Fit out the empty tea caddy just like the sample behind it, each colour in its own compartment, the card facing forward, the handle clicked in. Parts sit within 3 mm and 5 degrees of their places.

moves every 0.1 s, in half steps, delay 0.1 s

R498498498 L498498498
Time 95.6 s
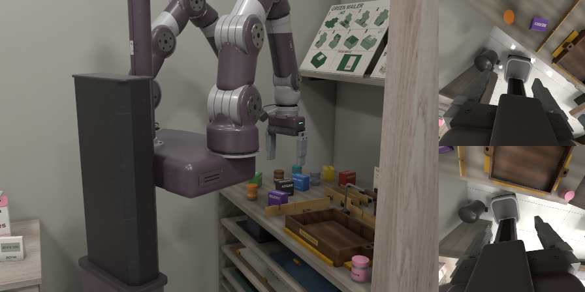C512 R542581572500600500570500428094e522462544 L507577645500600500570500428094e472468615

B500500504
B501500515
B502500529
B503500544
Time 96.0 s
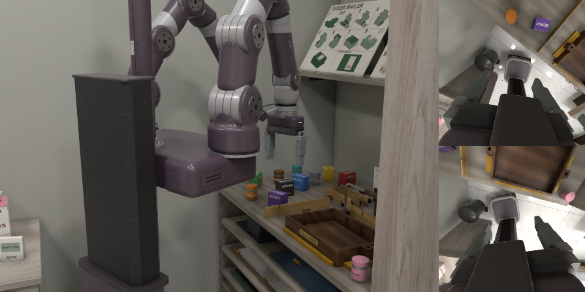C512 R541581574500600501571500430094e522462545 L505576646500600500572500430094e471468615

B504500556
B504500566
B505500572
B505499575
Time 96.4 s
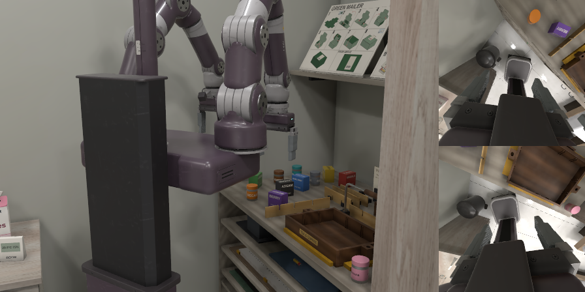C512 R536581589500600500582500443094e522462556 L488577654500600499582500443094e460468617

B505499576
B504500573
B504500567
B504500557
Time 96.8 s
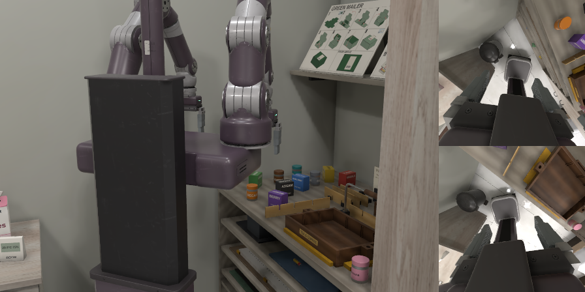C512 R526581605500600500592500462094e519462570 L464576658500600499593500462094e445468617

B503500546
B502500532
B501500517
B504499510
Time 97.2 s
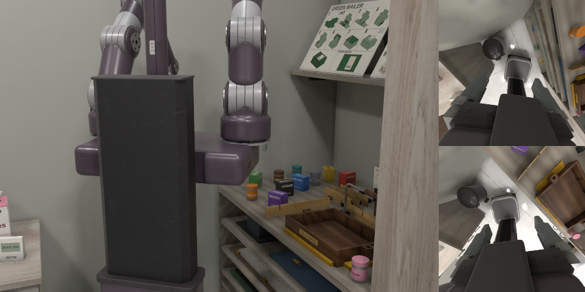C512 R518581614500600500596500473094e515462579 L451577659500600499596500474094e436468615

B511496519
B520492537
B529490553
B534489562
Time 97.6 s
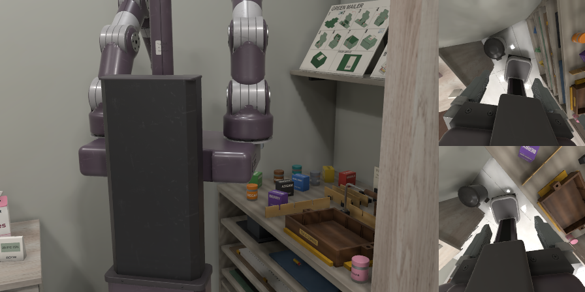C512 R516580621500600501598500481094e515462586 L445576661500600500598500481094e434468617

B535489563
B530490557
B523492543
B513495525
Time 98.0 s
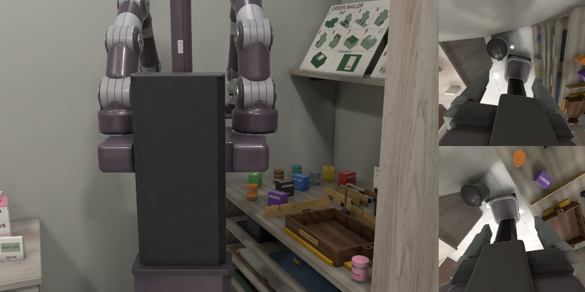C512 R509581645500600500600500499094e515462610 L433577672500600499600500499094e429468624

hold
hold
R500498496
L500500502
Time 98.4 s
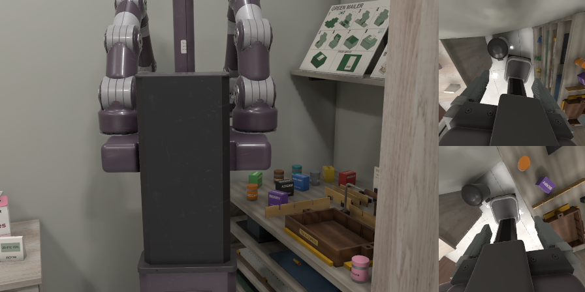C512 R508580645500600501600500500094e514462611 L431576670500600500600500501094e428468624

hold
hold
hold
hold
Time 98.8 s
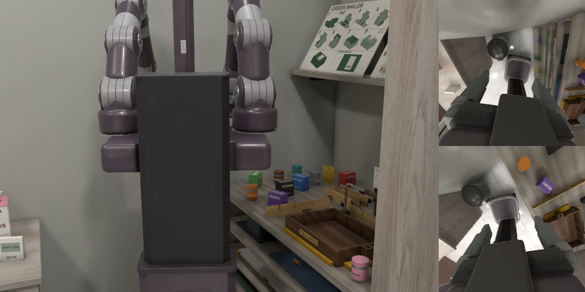C512 R508581646500600500600500500094e514462612 L431577672500600499600500501094e428468625

hold
hold
R518504494500498500460
R541510488500496498460
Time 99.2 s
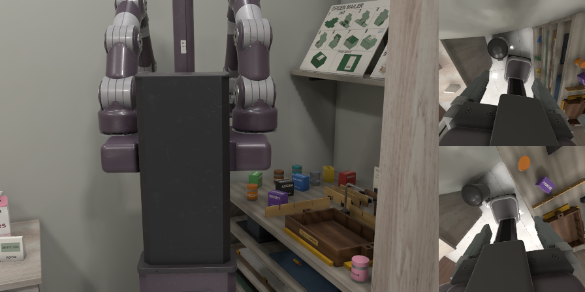C512 R508581646500600501600500501094e514462612 L431576671500600499600500501094e428468625

R572516478502492496460
R596522468502490496463
R611526464501488494500
R615528464501488492500
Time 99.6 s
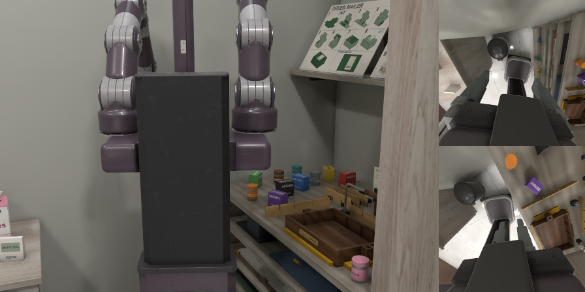C512 R524585641501600501600499506024e520463613 L431577671500600499600500501094e428468625

R615526466501488492500
R615526466501488492500
R615526466501488492500
R617524466501488492500
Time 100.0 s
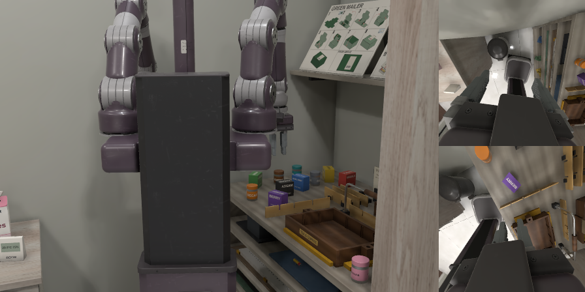C512 R549591635506600503599494515024e535467615 L431577671500600499600500501094e428468625

R617522466501488492500
R617522466501488492500
R620524467501488490500
R620524467501488490500
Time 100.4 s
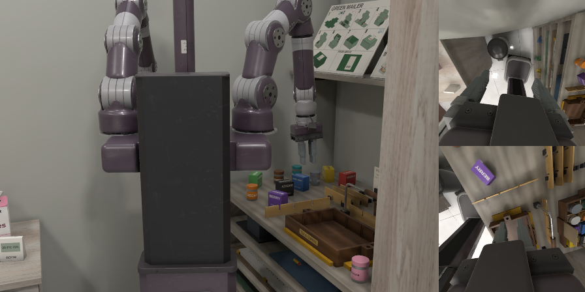C512 R576598627510599505596489524024e556474611 L432576671500600499600500501094e428468625

R618522468499488490500
R616520468499490492500
R596516476499492494500
R575512481500494496500
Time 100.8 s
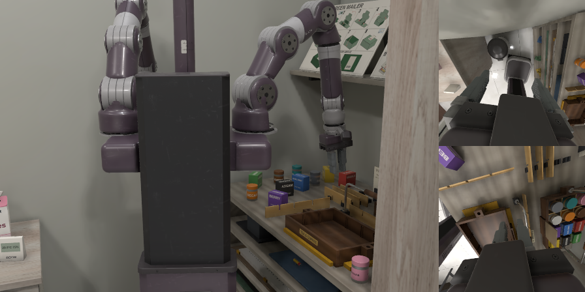C512 R596603621513599506594486530024e568479608 L432577671500600499600500501094e428468625

R561508487500496496500
R561508487498496498500
R567514488498498504500e537532487 Le500500500
R571528490497500510500
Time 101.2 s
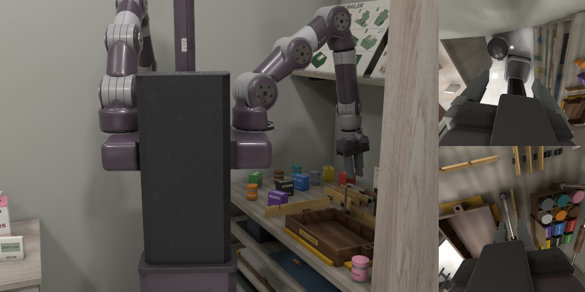C512 R608607618515599504593484534024e579483606 L432576671500600499600500501094e428467625

R556546495497500516500
R534556495497498516500
R505574494493500517500
R494572497493500515500
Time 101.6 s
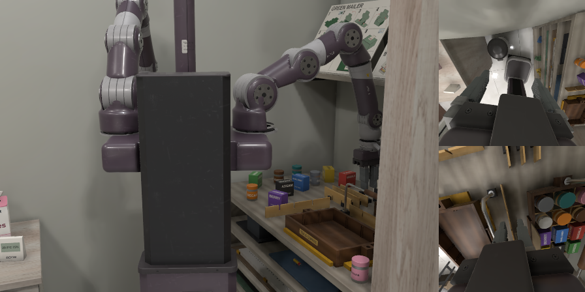C512 R618618616503600502594496534024e587495605 L432576671500600499600500501094e428468625

R492556497495500512500
R494536497497500508500
R496516496
hold
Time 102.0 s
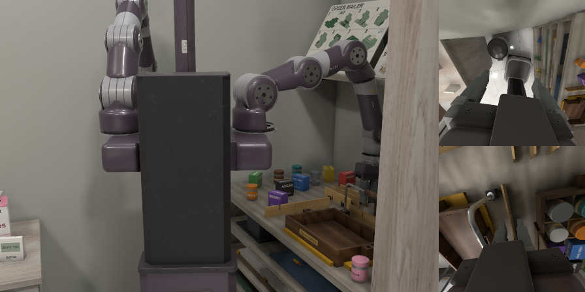C512 R617629616495600498594506534024e592508607 L432577671500600499600500501094e428468625

hold
hold
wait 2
R498496498
hold
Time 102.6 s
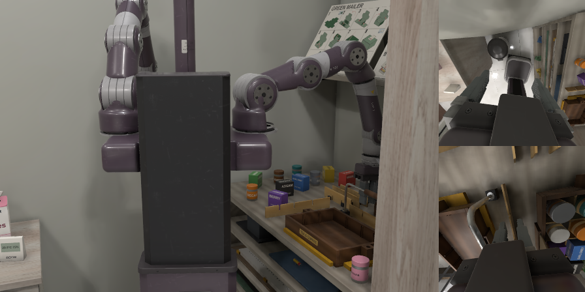C512 R617629616495600498594505534024e592508607 L432576671500600499600500501094e428468625

hold
hold
R498502496498500504500
R497510494497500510500
R499520492493500517500
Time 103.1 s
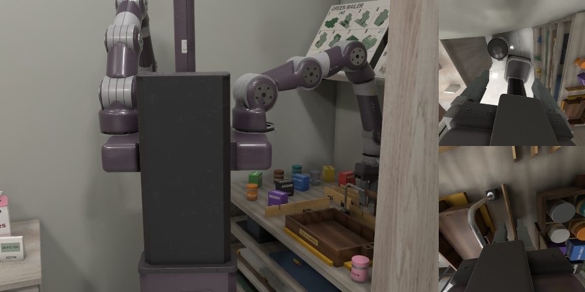C512 R617629616494600498594507534024e592508607 L432576671500600499600500501094e428468625

R499528492492500523500
R495532492492500523500
R491532493494500521500
R492528495495500514500
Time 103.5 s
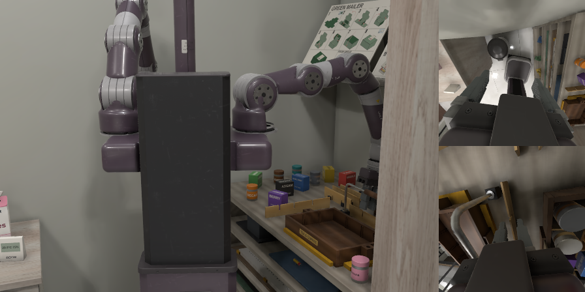C512 R617634615479598493592522533024e595519607 L432576671500600499600500501094e428468625

R492522497497500510500
R492516497
R494510497498500502500
hold
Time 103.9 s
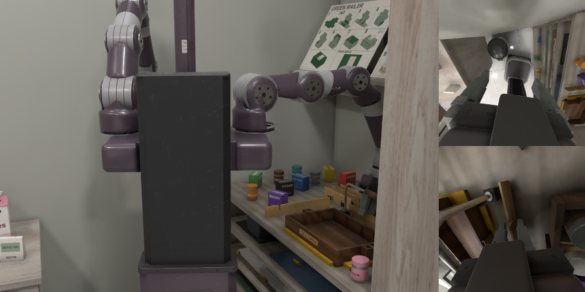C512 R616640614471595490589531533024e596527607 L432576671500600499600500501094e428468625

hold
hold
R500498498500500500476
hold
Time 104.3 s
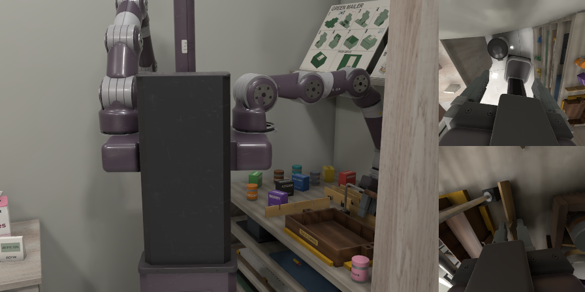C512 R615640614471595489589531532024e596528607 L432576671500600499600500501094e428468625

hold
hold
hold
hold
R500492500502498498500
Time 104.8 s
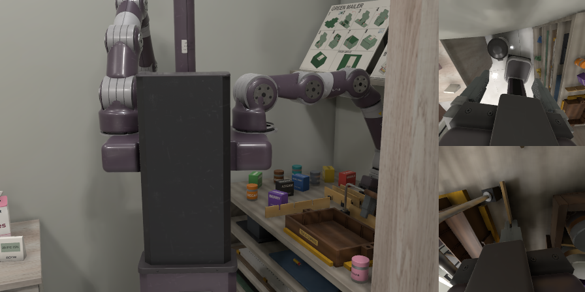C512 R616640614470595489589532532003e596528607 L432576671500600499600500501094e428468625

R502484500504498496500
R506470501505500490500
R508456501506500481500
R508440503510500473500
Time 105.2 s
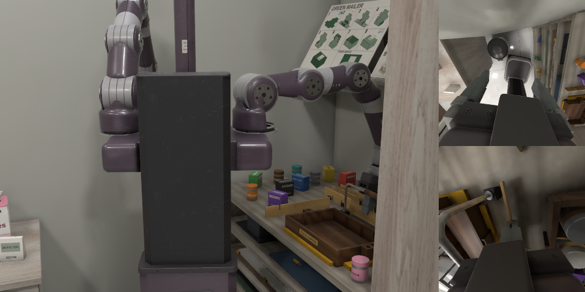C512 R617637615476597491591526533003e595524607 L432576671500600499600500501094e428468625

R508428503513500469500
R508414501513500467500
R506408499511500469500
R504402500512500471500
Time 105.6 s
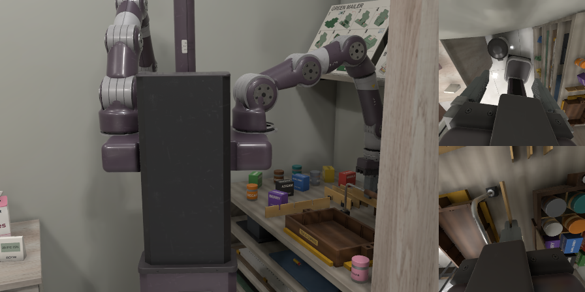C512 R619619615502600501594498535003e589499605 L432576671500600499600500501094e428468625

R500404498510500473500
R483414489506500479500
R462428477505500488500
R436446459500500498500
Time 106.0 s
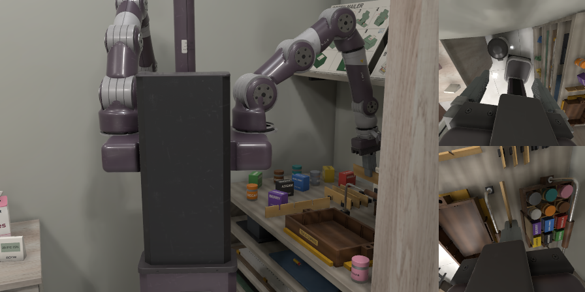C512 R616601614518598506592481534003e578481600 L432577671500600499600500501094e428468625

R415462447497500508500
R403470442495500512500
R398472441495500512500
R398472439495500512500e451460466
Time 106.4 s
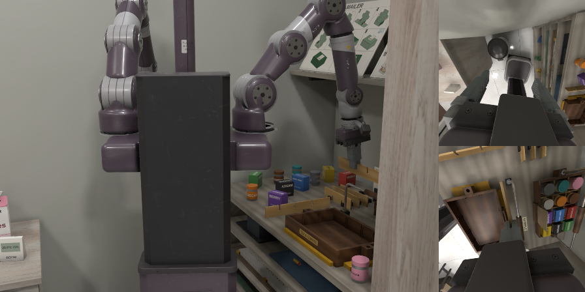C512 R600594604513599504593486534003e572473596 L432576671500600499600500501094e428468625

R398472439493498515500
R398472439493498515500
R407474442495500512500
R426480456495500510500
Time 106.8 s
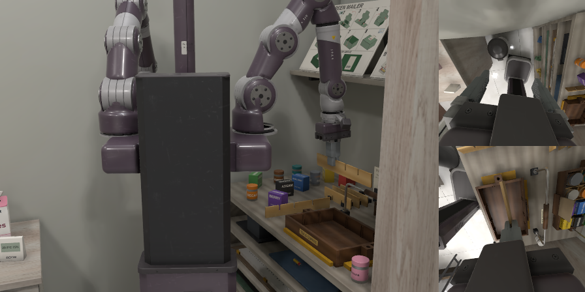C512 R580589592506600501593494535003e561465589 L432576671500600499600500501094e428469624

R449486470
R475492484
R491498493
hold
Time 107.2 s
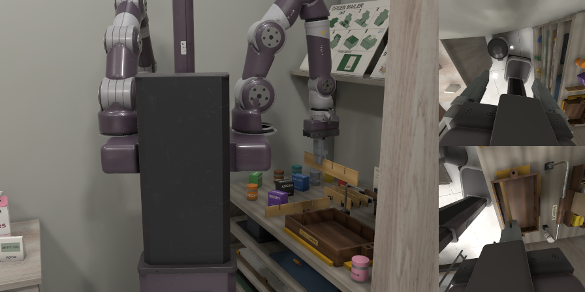C512 R571586587502600499593498536003e552462585 L431576671500600499600500501094e428469624

R500500498500500502500
hold
R498498498
hold
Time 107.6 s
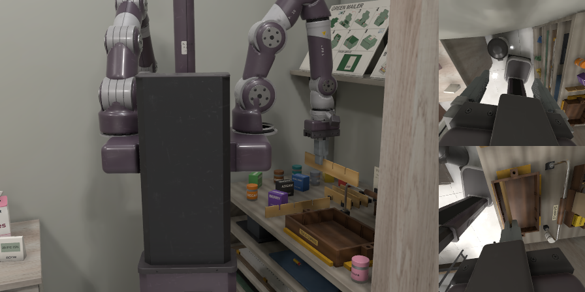C512 R571587587501600499593499536003e553462585 L432576671500600499600500501094e428469624

R498504498e494508501 L498506498e500506500
R498516498e496520500 L498518498e500518500
R498530498e496532500 L498530498e500532500
R500542500e500542502 L500542498e500542500
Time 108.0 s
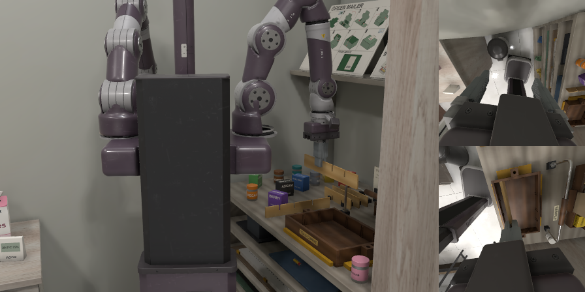C512 R571589587501600499593499535003e552463585 L431579671500600499600500501094e428470625

R500552500e506552501 L500552498e500550504
R500556498e512554503 L498558498e501554506
R498552498e508552501 L498554500e500552504
R498546498e500548500 L498546500e500548500
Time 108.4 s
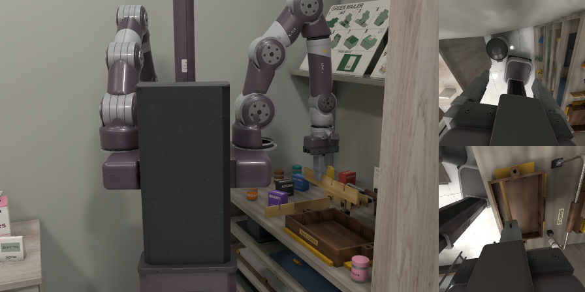C512 R571602587501600499594499535003e554476585 L432592671500600499600500501094e428483626

R498544498e498546500 L498544498e500546498
R498544498e498546500 L498544496e500546498
R500546498e498548500 L500546498e500546500
R500546498e498548500 L500546500e500546500
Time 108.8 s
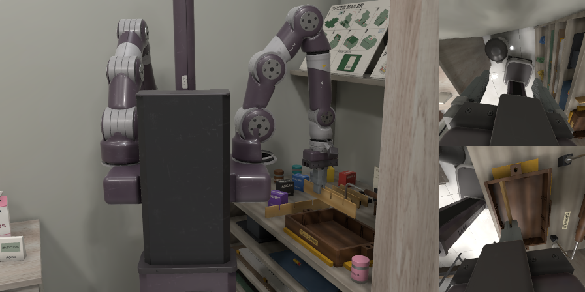C512 R571612587501600499593499536003e554486585 L432601671500600499600500501094e428493626

R498544500e496546500 L498544498e500546498
R498544500e498546500 L498544498e500546498
R498544498e500546500 L498546498e500548500
R500540498e494542499 L498542500e500546498
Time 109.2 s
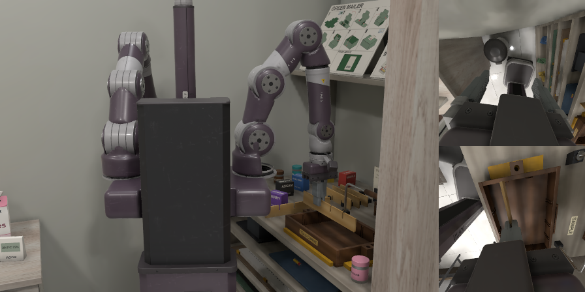C512 R571620587501600499593499536003e554494585 L432610671500600499600500501094e428500625

R500528498e484534497 L500528498e499538492
R500514498e486520499 L500514498e499522492
R498504498 L498504498
hold
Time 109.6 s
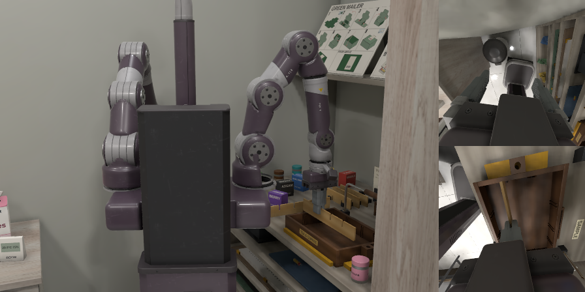C512 R571625587501600499594499535003e552501585 L432615671500600499600500501094e428508624

hold
hold
hold
R500510496500502500500
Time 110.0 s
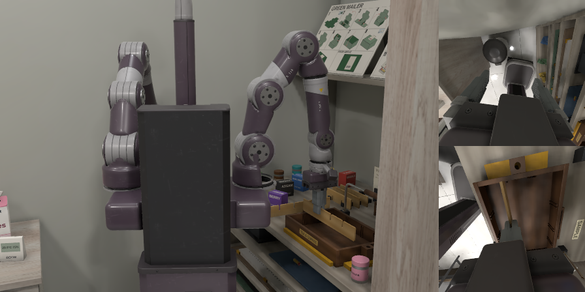C512 R571625587501600499593499535003e552501585 L432615671500600499600500501094e428508624

R500518496
R500518496
R500510498e504510500
R500504500
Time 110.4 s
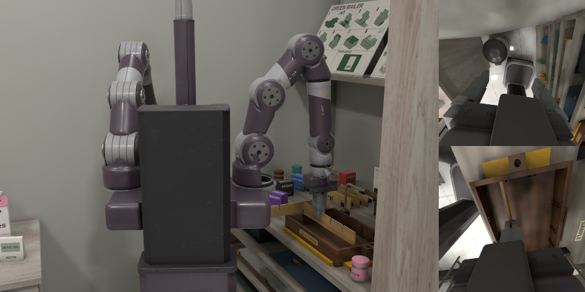C512 R572629587501600499594499535003e556503585 L432615671500600499600500501094e428508624

R502500500
R502498500
hold
R496500498
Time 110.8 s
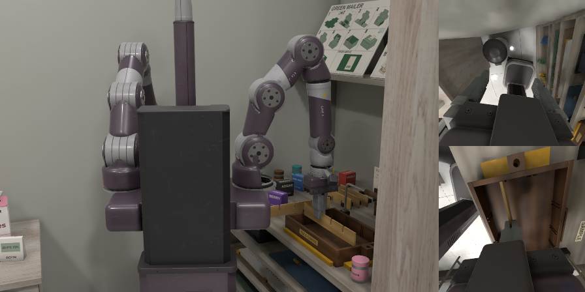C512 R572629587501600499594499535003e555504585 L431615671500600499600500501094e428508624

R492500497500502500500
R492500497
hold
R500502500500500500500
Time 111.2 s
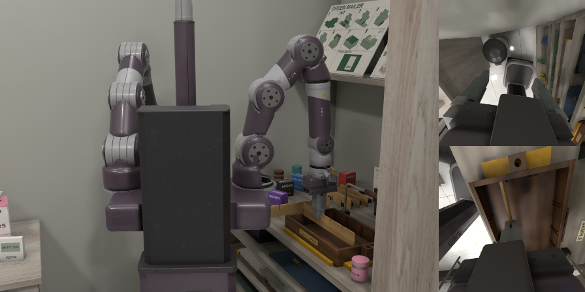C512 R571629587501600499594499534003e555504585 L432615671500600499600500501094e428508624

R504502502
R504502500
R500502498
R498504498
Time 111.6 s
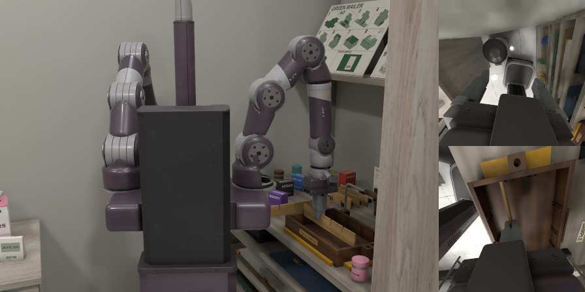C512 R572630587501600499594499534003e556504585 L431615671500600499600500501094e428508624

R498504498
hold
hold
hold
R498506498
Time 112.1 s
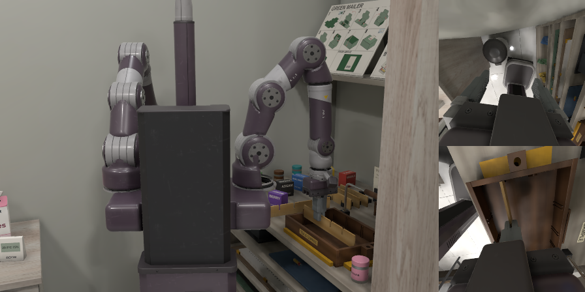C512 R572631587501600499594499534003e557505585 L432615671500600499600500501094e428508624

R498516500
R500526500
R498532498
R498526498
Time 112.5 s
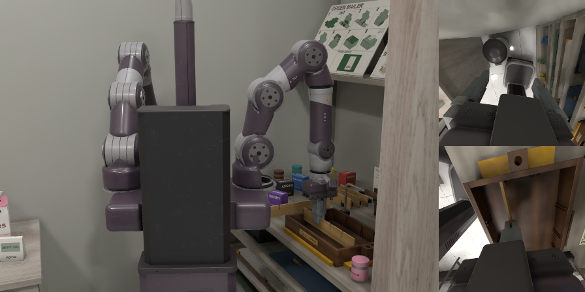C512 R572634587501600499594499534003e558508586 L432615671500600499600500501094e428508624

R498514498
hold
R500500498
hold
